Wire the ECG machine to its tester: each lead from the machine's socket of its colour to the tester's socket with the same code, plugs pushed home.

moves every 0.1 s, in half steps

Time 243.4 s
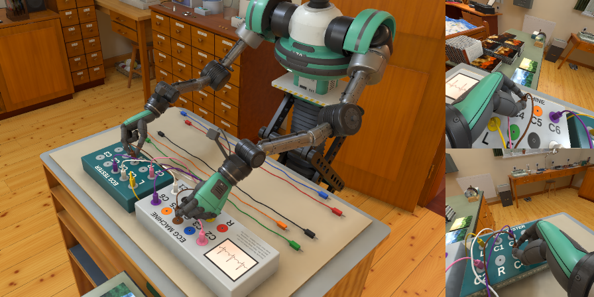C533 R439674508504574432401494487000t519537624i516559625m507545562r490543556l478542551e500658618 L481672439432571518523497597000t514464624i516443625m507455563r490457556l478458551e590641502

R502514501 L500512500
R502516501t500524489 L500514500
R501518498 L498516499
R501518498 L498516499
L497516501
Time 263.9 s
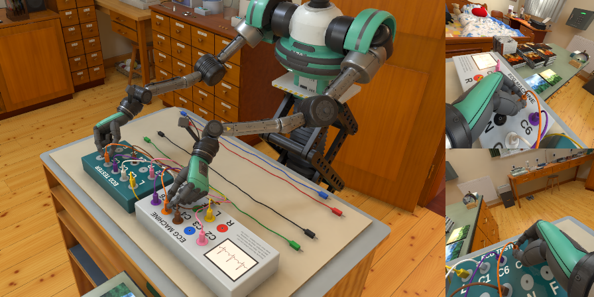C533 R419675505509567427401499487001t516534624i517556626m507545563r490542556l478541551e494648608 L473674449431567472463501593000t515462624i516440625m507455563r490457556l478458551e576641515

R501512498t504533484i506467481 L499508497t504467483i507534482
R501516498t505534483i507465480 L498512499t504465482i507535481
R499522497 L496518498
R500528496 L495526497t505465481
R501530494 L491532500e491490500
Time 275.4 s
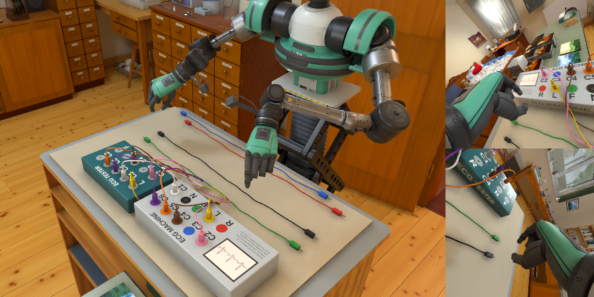C533 R452667564466588534420492440014t515526625i515567625m507543574r490540566l478539560e486643646 L526656449492596475522527594014t515474624i515433626m507456574r490460566l478461560e618635489

R516564517542488518500 L594512485489526453500
R509568504537490516500e504510482 L592514484490526451500
R506566501530490512500e504510482 L592516484489526450500
R502556501518494509500 L591518486488528452500
R502544501507498503500 L589528490489528453500
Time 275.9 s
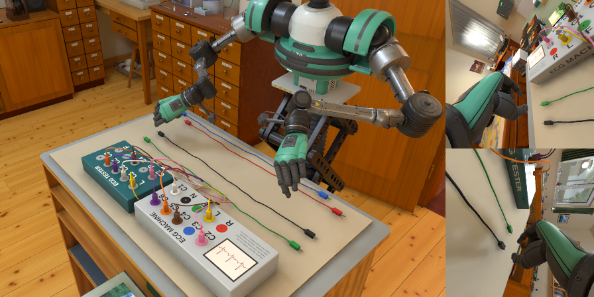C533 R454683566453572552426500433014t515526625i515567625m507543574r490540566l478539560e488645643 L552660445526589462555518581014t515474624i515433626m507456574r490460566l478461560e637628487

R502526501 L574548494489526453500
R502514501 L556570498489524453500
L534586503492522461500
R499502502 L515588505494516471500e497516505
L506576505495510482500e494516504
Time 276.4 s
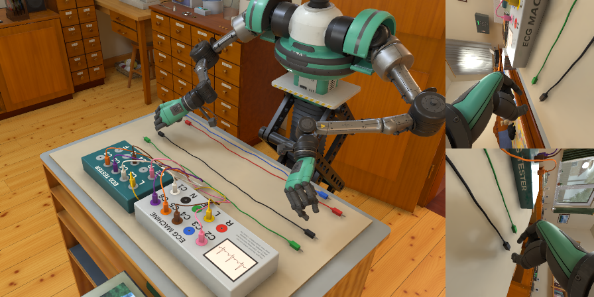C533 R454686566454572552426500433014t515526625i515567625m507543574r490540566l478539560e488647643 L564679445546573449573501568014t515474624i515433626m507456574r490460566l478461560e644628489

R500500500 L503554504
L503532504
L501516503
hold
L500502500
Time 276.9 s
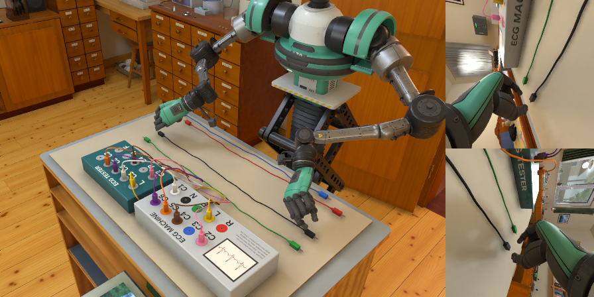C533 R454686566454572552426500433014t515526625i515567625m507543574r490540566l478539560e488647643 L564685445547572449574500567014t515474624i515433626m507456574r490460566l478461560e643631490

hold
L500500500
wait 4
L500496500
hold
hold
hold
R497508501 L500508500
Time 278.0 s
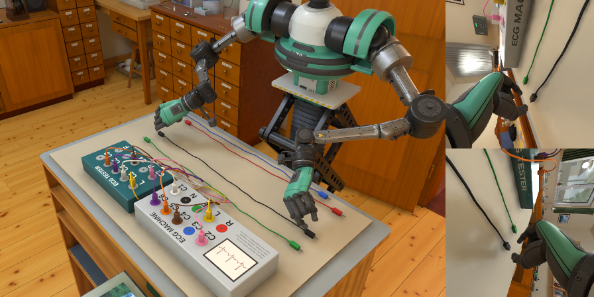C533 R454686566454572552426500433014t515526625i515567625m507543574r490540566l478539560e488647643 L564685445547572449574500567014t515474624i515433626m507456574r490460566l478461560e643631490

R497516501 L501516498
R498524499 L501522498
R498528499 L501526498500498500500
R499526502 L503524499
R500518500 L500516500
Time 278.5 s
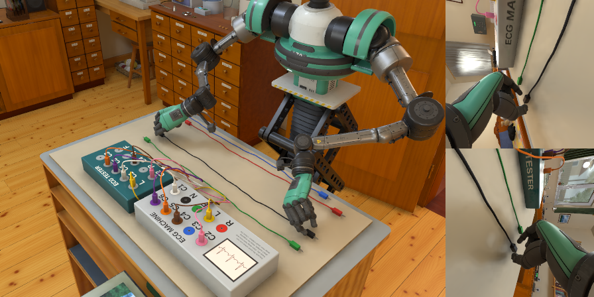C533 R453692566454572552426500433014t515526625i515567625m507543574r490540566l478539560e490648643 L565691445547572449573500568014t515474624i515433626m507456574r490460566l478461560e642633490

R500510500 L500508500
hold
L500502500
R500500500
hold
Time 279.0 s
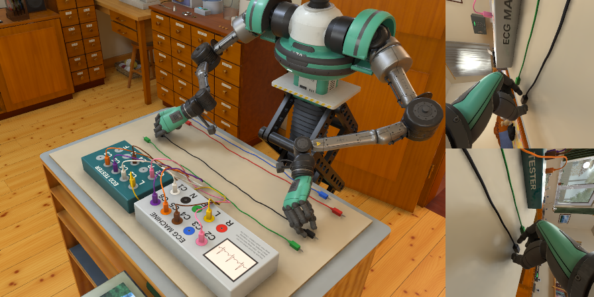C533 R453693566454572552426500433014t515526625i515567625m507543574r490540566l478539560e490649643 L565692444547572449573500568014t515474624i515433626m507456574r490460566l478461560e642634491

hold
hold
Rt500506500i500495500 L501500503502502501500t500494500i500507500
L500502504
Rt500506500i500495500 L501502503501502498500t500494500i500507500
Rt500505500i500495500 Lt500495500i501507500
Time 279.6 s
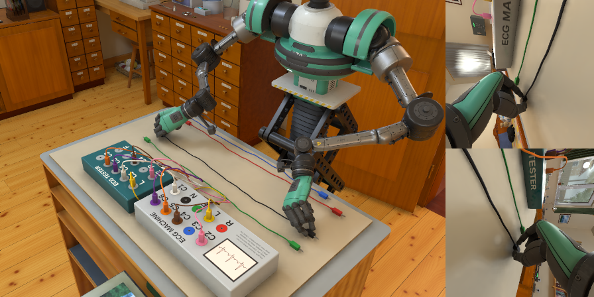C533 R453693566454572552426500433005t515532625i515562625m507543574r490540566l478539560e490649643 L565693445547572449574499567004t515468624i515440626m507456574r490460566l478461560e642633491

Rt500505500i501495500 L500500500t500496500i501507500
Rt500505500i501495500 Lt500499500i500504499
Rt500505498i501495498l500500499 Lt501490497i502513495m500500499r500500499l501500499
Rt501515494i502485494m500500498r500500498l501500498 Lt502479492i504522490m500500497r500500497l501500497
Rt503525489i504476489m500500497r500500497l501500497 Lt504471487i506528486
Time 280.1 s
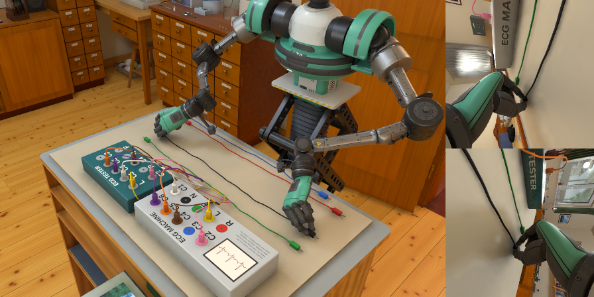C533 R453693566454572552426500433000t515536624i516558625m507544573r490540565l479539559e490649643 L565692445547572449574499567001t515466624i518444626m507456572r490460564l479461558e642633491

Rt503527488i505474488m500500497 Lm500500497r500500497l501500497
Rm500500497r500500497l501500497 Lt504472488i504529485m500500497r500500497l500500498
Rm500500497r500500497 Lm500500497l500500498
Rt504525489m500500497l500500498 Lm500500497r500500497l500500498
Rm500500497r500500497l500500498
R500496500 L500494500t506472488i506528486m500500497r500499497l500499498
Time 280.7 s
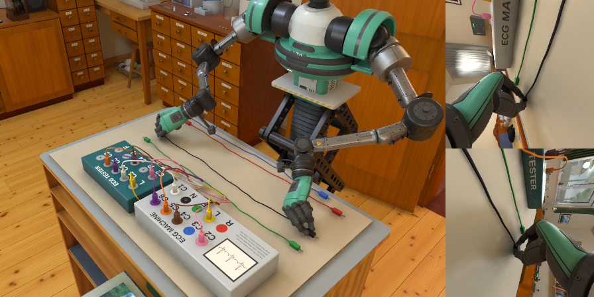C533 R453693566454572552426500433000t515537624i516558625m507544568r490540560l479539555e490649643 L565693445547572449574499567000t514465624i516444626m507456568r491460559l479461554e642633491

R502476501498500499500m500500497r500501497l500501498 L500474500501500503500
R502450501495502497500 L500446500502498505500m500500497l500499498
R499426502482506491500m500500497l500501498 L501412498507492519500m500500497r499499499
R498410504467510486500e484470528 L502388496514484531500
R497404505459512483500m500501498r500501499l500501499 L502380496518480540500
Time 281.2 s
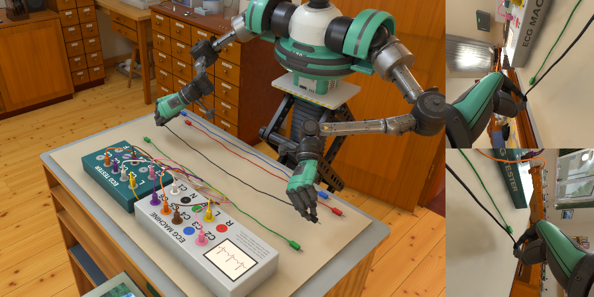C533 R453680566460581543423496436000t515537624i516558625m507544564r490541557l478541552e488645646 L564676445540580455570505571000t514465624i516444626m507456563r490459557l478459552e647627490

R496408503459514483500 L492386498519480543500m500499499r500499499l500499499e525454494
R492414494460514481500 L468402502519480543500
R487420481460514481500r500501499 L438422508519480543500
R479436461459514480500 L414452512519480543500
R471454444458514482500 L402472515519480543500
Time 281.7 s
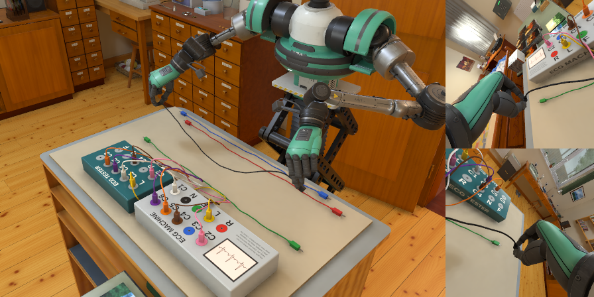C533 R451659561480597513414489450000t515537624i516558625m507545563r490542556l478542551e486641649 L552654447510597476551516585001t514465624i516444626m507455563r490458556l478458551e644623487

R468470433459514483500 L399484516519480543500
R467480431459514483500 L398488518519480543500
R465486430458512482500 L398490518519480544500e430526502
R466488428458512482500 L398488518519480544500
R468492429459514483500e507514457 L400488518519480544500
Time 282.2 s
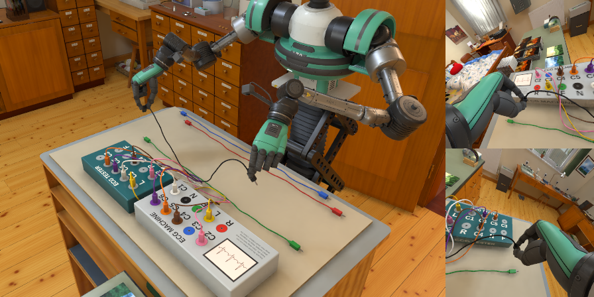C533 R443653541497597477407489465000t515537624i516558625m507545563r490542556l478542551e487646636 L523651452474596492527515595001t514465624i516444626m507455563r490458556l478458551e625631487

R466492428459514484500 L399490520519480544500
R466494428457514484500 L399492520519478543500
R467500431457514484500 L399498520519480543500
R470524437459514483500 L403516517517480544500
R474548448461514484500 L413540514516480541500
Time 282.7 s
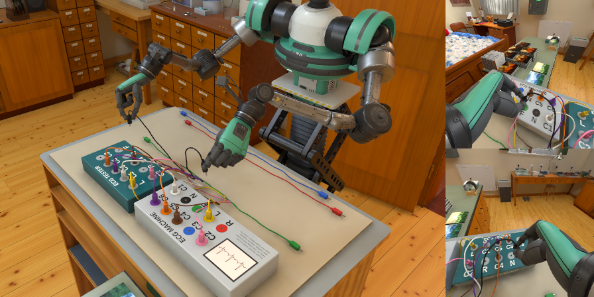C533 R435653521507582443402495481000t515537624i516558625m507545563r490542556l478542551e491649624 L494650457439579499505504600001t514465624i516444626m507455563r490458556l478458551e606639494

R482568469469512487500 L443564508512486530500e474534532
R488576488477508493500 L475578501507492519500e498530523
R495566496487504498500 L494570499502496510500e507526517
R501548498496502500500 L500552500t507471488r500499500
R500528500 L501532498
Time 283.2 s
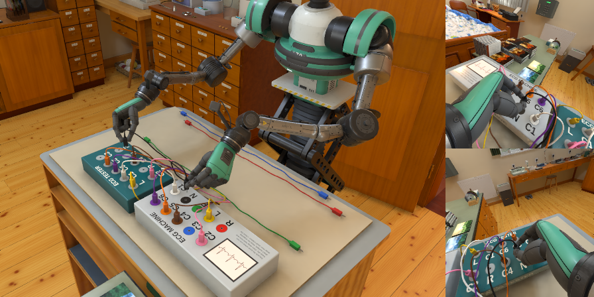C533 R432669516509570429401500487000t515537624i516558625m507545563r490542556l478542551e497656623 L486666458427569499497498600001t515465624i516444626m507455563r490458556l478458551e603646500

R499516502 L501516498
R499506502
R500502500 L500502500t504472488
Rt505525489r499501500
L500500500
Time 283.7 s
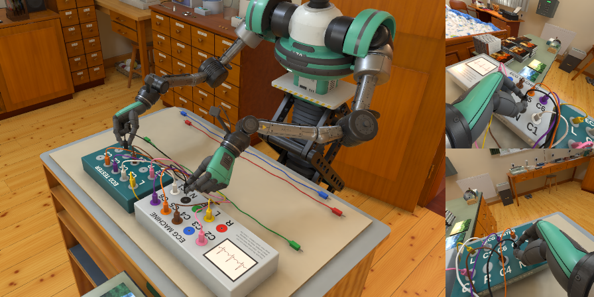C533 R432671516509570429401500487000t515537624i516558625m507545563r490542556l478542551e498657624 L486668458427569499497498600001t517465624i516444626m507455563r490457556l478458551e603647501

hold
hold
Lt502472487
R500500500499500502500 L499504502498500499500
R500506500496500505500 L497514505493500497500
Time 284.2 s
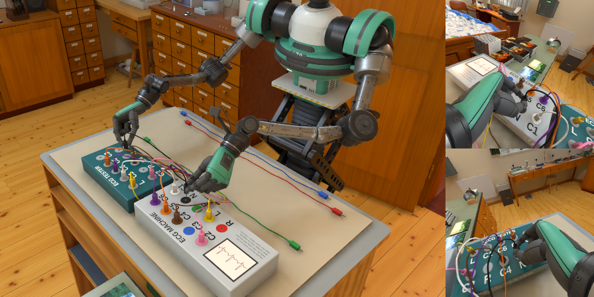C533 R432671516508570429401499487000t516537624i516558625m507545563r489543556l478542551e498657624 L485669458428569498497499600001t517465624i516444626m507455563r490457556l478458551e603647501

R500510500493500505500 L497518505491500496500
R499510502 L498514504
R499510502 L499510502498500499500
R500510500 L499510502
R501512498 L500510500
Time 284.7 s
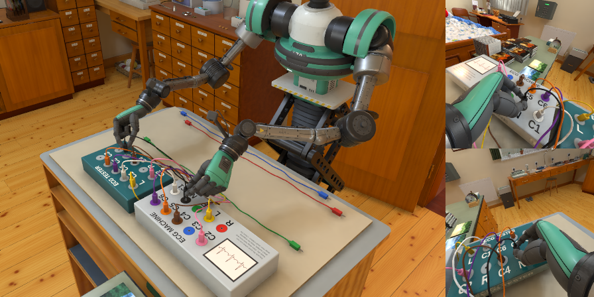C533 R432674516507568427401496487000t516537624i516558625m507545563r489543556l478542551e499658625 L485673458429570496497503600001t517465624i516444626m507455563r490457556l478458551e602648502

R502512501 L500512500
R502510501 L502514501
R500508500 L502514501
R499510497 L500514500t501473488
hold
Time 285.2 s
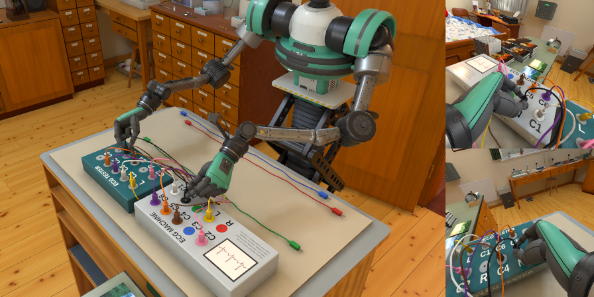C533 R432676516506568427401496487000t516537624i516558625m507545563r489543556l478542551e500659625 L485674458429570495497504600001t517465624i516444626m507455563r490457556l478458551e602649502

hold
hold
hold
R501510498t504531484i507467482 L497512501t502466483i507535480
R501514498t504533483i507466481 L496514503t503465482i508536479
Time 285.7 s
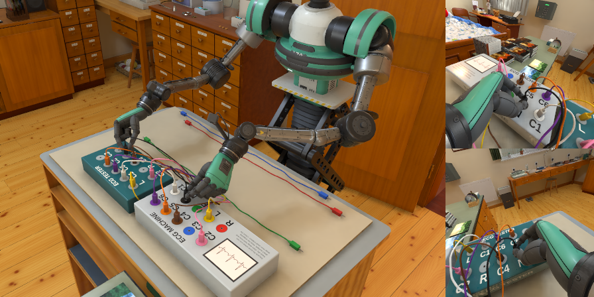C533 R432676516506567426401496487000t517537624i516558625m507545563r489543556l478542551e500659624 L485674458429570495497504600001t517465624i516444626m507455563r490457556l478458551e602649503

R501520498 L495522502t503464482
R500526496i507465480 L493528501
R501530494 L495536502
R503534495 L494542504
R500534496 L495540502i508537478
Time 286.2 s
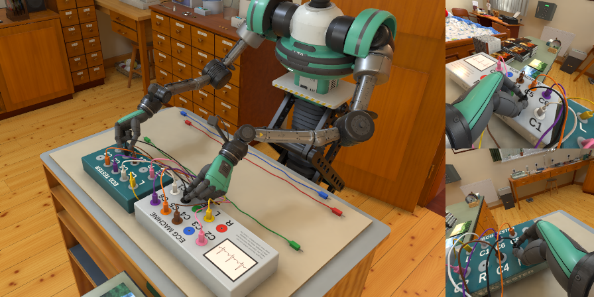C533 R432678516506567426401495488000t518538623i517559625m507545563r489543556l478542551e501659624 L485676459428569495497504600000t518465624i516444626m507455563r490457556l478458551e601650504

R496532498 L496532498
R494530495 L494532495
R493530492t501533483i506466481 L492532494
R496522489 L489530495
R499522488 L488530497
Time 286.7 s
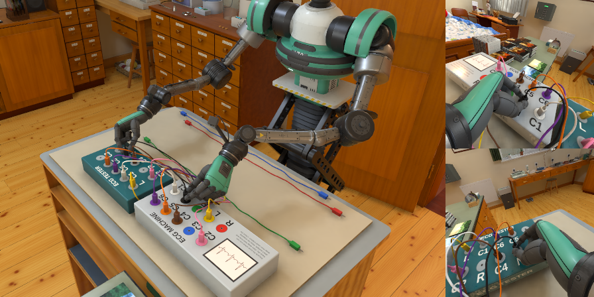C533 R432679516506567426401495488000t518537623i516558625m507545563r489543556l478542551e500659624 L485676459428569495497504600000t518465624i516444626m507455563r490457556l478458551e601650504

R500522491 L490532497
R498524495504500497500 L492532498e497498501
hold
hold
hold
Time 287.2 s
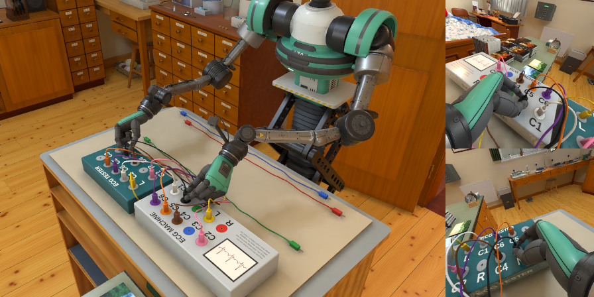C533 R432679516506567426401495488000t518537623i516558625m507545563r489543556l478542551e501659623 L485676459428569495497504600000t518465624i516444626m507455563r490457556l478458551e601649503

R499510497e495498506 L496516498
R499498502 L498502499
R499494502 L498496499
R499492502 L500494500
R498492504 L502494501
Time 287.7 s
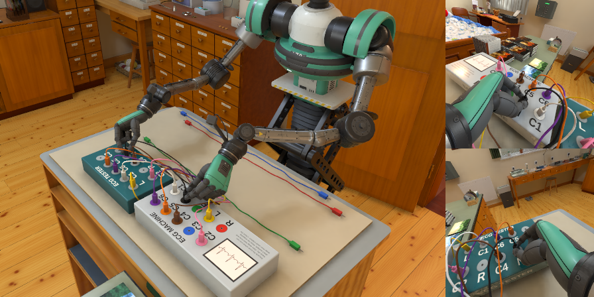C533 R432678516507568427401496488000t516537624i516558625m507545563r489543556l478542551e500659625 L485676459429571495497503600001t517465624i516444626m507455563r490457556l478458551e602649502

Rt504534482
hold
R501492503
hold
R501494503t503526488i505473487 Lt503472488i506529486
R501496503t501509497i501490497 L502498501t501490497i502510496
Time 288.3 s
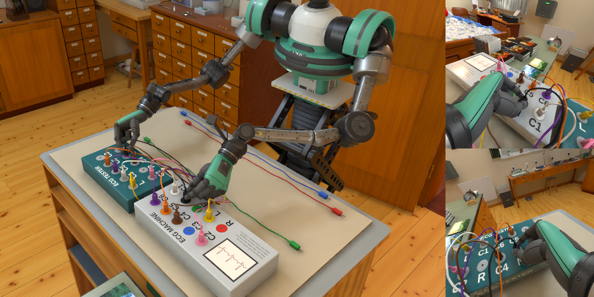C533 R432678516507568427401496488000t516537624i516558625m507545563r489543556l478542551e500659625 L485676459429571496497503600001t516465624i516444626m507455563r490457556l478458551e602649503

R501500503t500499500i500501500 L502500501t500501500i500499500
Rt500499500i500501500 Lt500501500i500499500
R501496503t500499500i500501500 L502496501t500501500i500499500
R502480505t501498500i500501500 L506480501t500502500i500499500
R501462512504498502500t501493500i500505500m500500502r500499501l500499501 L514456502499500497500t500505499i499494499m500500502r500501501l500501501
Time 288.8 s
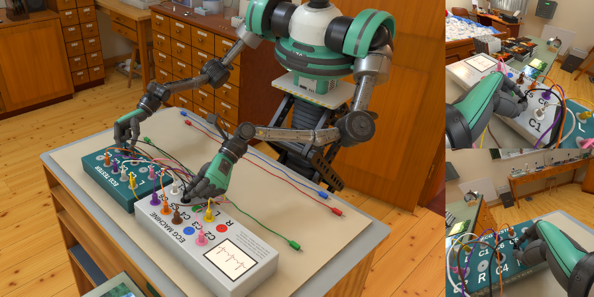C533 R432676516506568427401496488004t516534624i516561626m507545563r489543556l478542551e499658625 L485674459429570496497503600005t516468624i516441626m507455563r490457556l478458551e602649502

R500444527519494507500t500492500i500508499m500501504r500500503l501499504 L538430505494506486500t500508500i499490499r500502504
R500434542535490515500t499494500i499506499m500500505r500499504l500499503 L558414508489512472500t499505500i499492499m500501507r500501503l501502505e536462457
R507434541542488518500i500502500m499498507r501497505l501498503 L567418508484518459500i500496500m500503506r500501507l501501504
R514442536546486520500m500497505r500498506l501498503 L570436503482520454500m499501507r500501505
R520454536547486518500i500499500m500499504l501499503 L576466485481522451500m499500505r500501505l500500502
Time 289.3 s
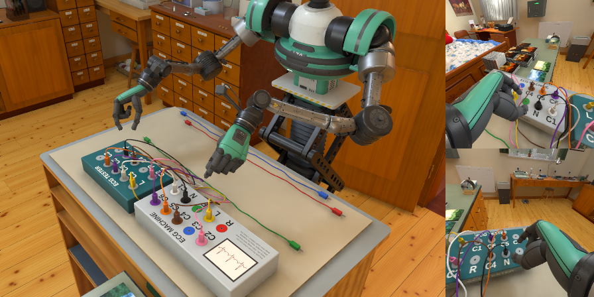C533 R433661526501586450403488477014t516527624i516568625m506543571r490540562l478539556e491651629 L500655460449586494510513599015t515474624i515432625m507457570r490459563l479460555e610640493

R527466542547486518500m500500502r500501503 L582492468481522451500i500501500
R528484547547484518500m500501502r500500502l500500502 L585508461480522450500l500500502
R526498552547484518500 L586510459481522451500t500499500m500500501
R523506558546486520500 L584512459481520451500l500500502e546466482
R521512557546486520500 L584510460481520451500e545466484
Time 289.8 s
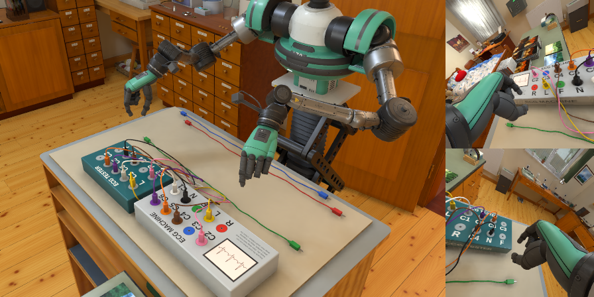C533 R439658541488599489410484459014t515526624i515567625m507543573r490540566l478539559e486644634 L524656450489598484536519591014t515474624i515432625m506457574r490460566l478460558e622631487

R520518556547486518500 L584512460481520451500e545470489
R519524553547486518500 L584514460481520453500l501500501
R516536545547486518500 L584518460481522453500
R515552534547486518500 L580528463481522451500
R508562520546486520500 L562552468481520451500
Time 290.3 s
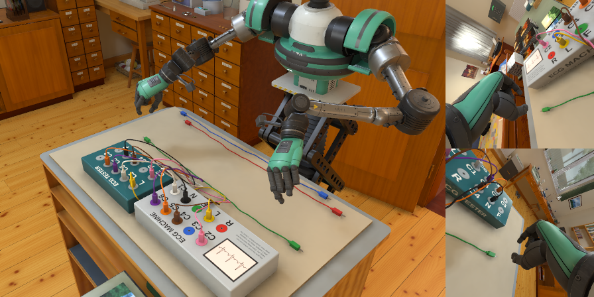C533 R443666555470591527419490442014t515526624i515567625m507544574r490540566l478539559e484642639 L548660439527590466561512579014t515474624i515432625m506457574r490460566l479461559e634625486

R504566506544486519500e501504480 L542574473481520453500
R499566497539488516500e502506472 L519588483483518461500
R496562494533490514500e505510471 L502588492488514470500
R498556495522494509500 L495574497493508483500
R497546496511496505500 L496554500496502494500
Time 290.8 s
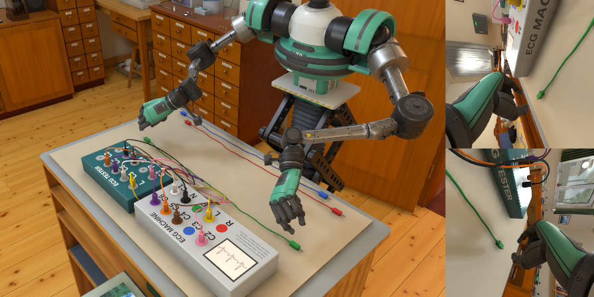C533 R442682556454573551426500433014t515526624i515567625m507544574r490540566l478539559e486644633 L553681434547573450573500568014t515474624i515432625m506457574r490460566l479461559e632630487

R499528497 L496530500498500499500
R500514500 L500516500
R500506500
L500502500
hold
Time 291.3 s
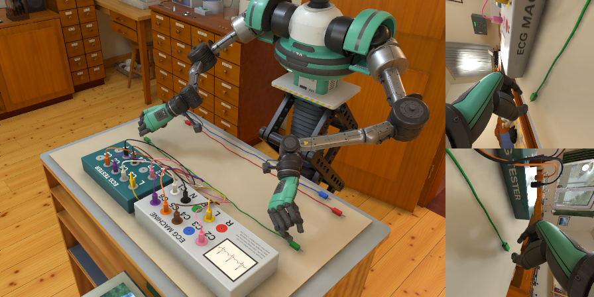C533 R442686556453572551427500432014t515526624i515567625m507544574r490540566l478539559e487645633 L553685434548572450573500568014t515474624i515432625m506457574r490460566l479461559e630632488

R502500501
hold
hold
R499508502500502500500 L500508500
R499518502 L500516500500502500500
R500526500500504500500 L500524500
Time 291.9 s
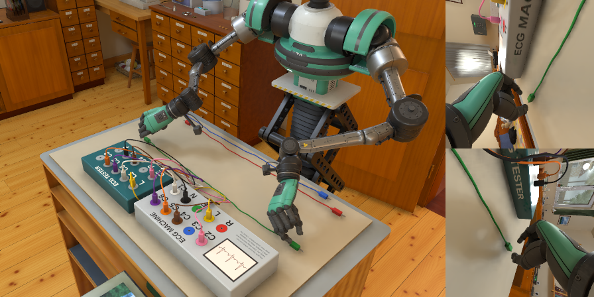C533 R442689556453572552426500433014t515526624i515567625m507544574r490540566l478539559e487646633 L553688434547572449573500568014t515474624i515432625m506457574r490460566l479461559e630633488

R500528500 L500526500500502500500
R502524501 L500524500
R502518501 L500516500
R500510500 L500508500
R499506502 L500504500
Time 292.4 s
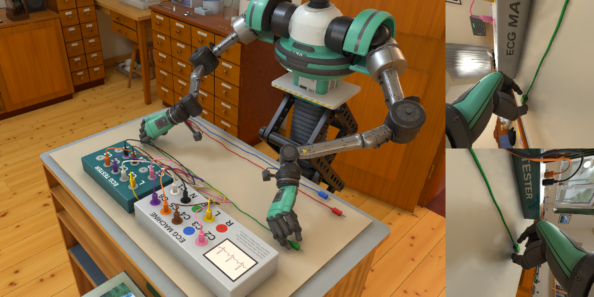C533 R442694556454572552425500434014t515526624i515567625m507544574r490540566l478539559e488648632 L553692434547572449574500567014t515474624i515432625m506457574r490460566l479461559e630634489

hold
R500500500
hold
Rt500500501
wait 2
Rt500503500i500499500 Lt500498500i500503500
Rt500506500i500497501 Lt500496500i500505500
Rt500506499i500497500 Lt500496500i500505500
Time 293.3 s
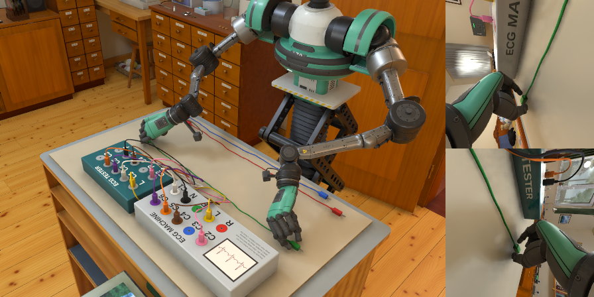C533 R442694556454572552425500434011t515529625i515567625m507544574r490540566l478539559e488648632 L553692434547572449574500567011t515472624i515435626m506457574r490460566l479461559e630634489

Rt500506499i500495500 Lt500496500i500505500
Rt500505500i500494500 Lt499497500i500505500
Lt500497500i501505500
Rt500503500i501494500 Lt500496500i501506500
Rt500505500i501493500 Lt500496500i500506500
